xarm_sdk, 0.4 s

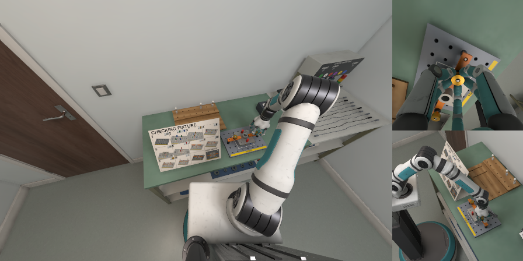R 564 -244 93, 0 0 -100, -97 24 1, 24, tips 0 -19 146, 19 -6 146, 12 17 146, -12 17 146, -19 -6 146. Base. Camera 16 186 861, 59 0 -81, 0 -100 0
arm.set_servo_cartesian([563.8, -244.4, 92.5, 179.7, 0.1, -104.1])
arm.set_gripper_position(129)
arm.move_thumb(0.0, -19.0, 146.4)
arm.move_index(18.6, -6.1, 145.9)
arm.move_middle(11.8, 16.7, 146.1)
arm.move_ring(-12.1, 16.7, 146.0)
arm.move_little(-18.8, -5.9, 146.0)
base.move(0.0, 0.0, 0.0)

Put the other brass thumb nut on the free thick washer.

arm.set_servo_cartesian([563.7, -244.4, 91.9, 179.6, 0.1, -86.4])
arm.set_gripper_position(150)
arm.move_thumb(0.0, -21.4, 146.2)
arm.move_index(20.9, -6.8, 145.7)
arm.move_middle(13.6, 18.9, 145.6)
arm.move_ring(-13.4, 18.7, 145.5)
arm.move_little(-20.7, -6.1, 146.1)
